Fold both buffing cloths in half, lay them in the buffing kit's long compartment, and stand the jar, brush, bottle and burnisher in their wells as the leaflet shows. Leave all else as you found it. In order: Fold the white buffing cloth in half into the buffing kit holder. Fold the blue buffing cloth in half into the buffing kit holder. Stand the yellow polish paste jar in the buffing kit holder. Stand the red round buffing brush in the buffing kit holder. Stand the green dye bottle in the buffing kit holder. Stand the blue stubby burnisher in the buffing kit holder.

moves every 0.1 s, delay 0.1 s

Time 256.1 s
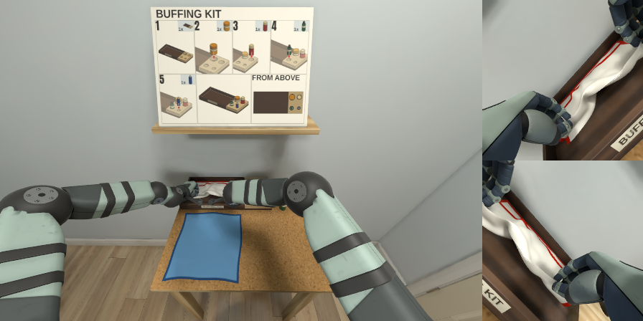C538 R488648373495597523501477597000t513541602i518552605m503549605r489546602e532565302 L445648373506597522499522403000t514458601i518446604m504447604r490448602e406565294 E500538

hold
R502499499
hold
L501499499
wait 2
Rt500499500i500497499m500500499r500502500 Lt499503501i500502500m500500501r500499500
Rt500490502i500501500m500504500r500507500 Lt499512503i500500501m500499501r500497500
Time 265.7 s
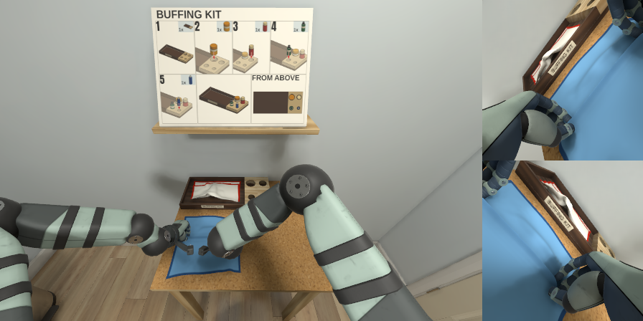C538 R489656326500600501504499600004t514531603i518555604m503540605r489545603e528557299 L445657327500600501495501400000t513463603i517450605m503455604r490456602e395562284 E500538

R501495499t500507498m501495498r500498500 L501494499
R501491499i500498499 L501490499r500501500
R500483499501500500500i500499500 L501483499501500500500t500494498
R500475500 L502475500
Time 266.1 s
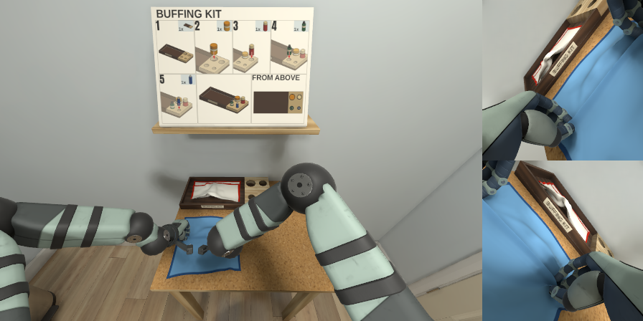C538 R489654325500600501504499600000t514534602i518553604m503540606r489543603e529554298 L445654327500600500495500400000t513463603i517450605m503455604r490456602e395559283 E500538

R500467502503500501500i500499500r500499500 L501467501503500499500
R499460503505499502500 L501460501504499498500i500504499m501503499
R498457503506498502500 L500457501505498498500
R499456504506498502500t499505499 L500456502506499498500e492485479
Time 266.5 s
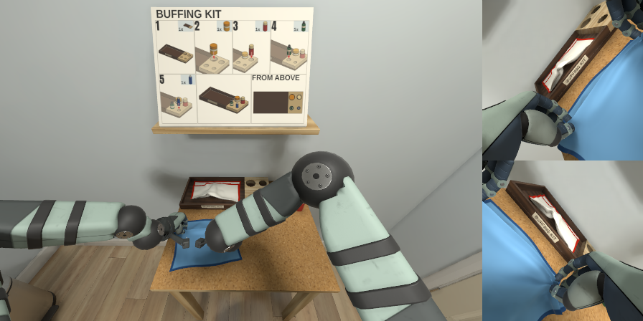C538 R488642326498600505504495600000t515535602i518552604m503539606r489543603e531546295 L445642328502600504496504400000t513463603i517450605m503455605r490457602e393553278 E500538

R499463504506499502500 L500463502506499498500
R499472504505499502500 L500472502505499498500
R499483502i500499500r500499500 L501483501
L501493500501500500500
